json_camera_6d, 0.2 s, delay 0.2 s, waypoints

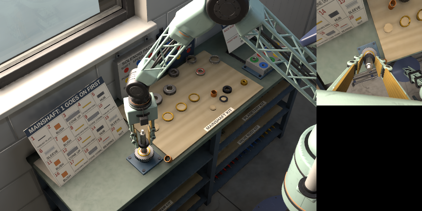R -64 148 1751, 2 68 73, 97 -20 16, 47. Camera 1531, -2 -68 -74
{"arm": {"position": [-0.064, 0.148, 1.751], "rotation": [-0.256, -0.707, 0.660, 0.966, -0.202, 0.158], "gripper": 0.047}}

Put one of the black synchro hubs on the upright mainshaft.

{"arm": {"position": [-0.063, 0.179, 1.785], "rotation": [-0.271, -0.704, 0.656, 0.963, -0.211, 0.171], "gripper": 0.037}}
